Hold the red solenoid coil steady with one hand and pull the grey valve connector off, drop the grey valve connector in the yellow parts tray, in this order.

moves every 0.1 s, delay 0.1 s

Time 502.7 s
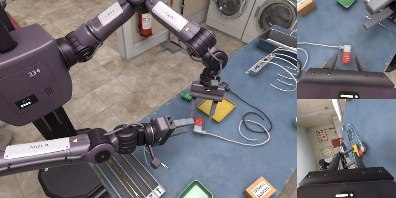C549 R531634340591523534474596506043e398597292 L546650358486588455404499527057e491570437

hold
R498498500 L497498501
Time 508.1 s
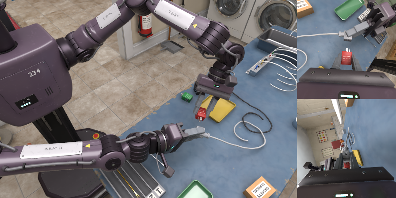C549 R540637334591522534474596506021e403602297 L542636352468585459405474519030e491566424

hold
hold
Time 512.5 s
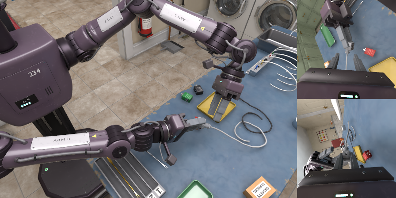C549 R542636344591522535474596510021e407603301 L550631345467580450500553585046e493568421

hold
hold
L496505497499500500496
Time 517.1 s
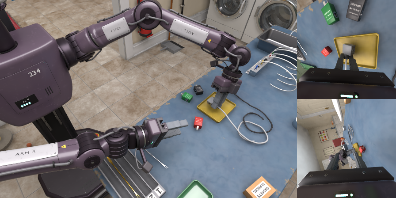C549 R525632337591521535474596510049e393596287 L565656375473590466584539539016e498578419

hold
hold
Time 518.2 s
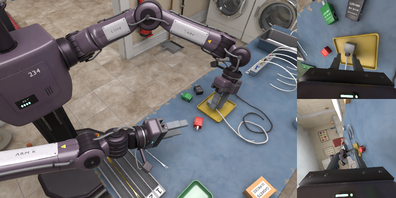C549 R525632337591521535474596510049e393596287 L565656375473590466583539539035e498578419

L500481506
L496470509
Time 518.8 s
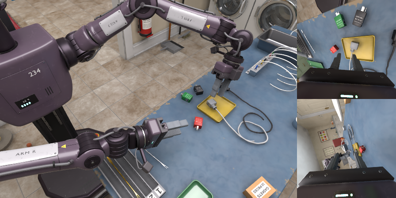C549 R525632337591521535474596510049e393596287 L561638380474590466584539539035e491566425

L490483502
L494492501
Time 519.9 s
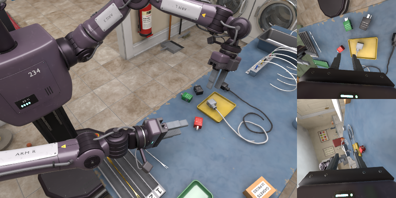C549 R525632337591521535474596510049e393596287 L558632380473590466583539539035e489563426

done
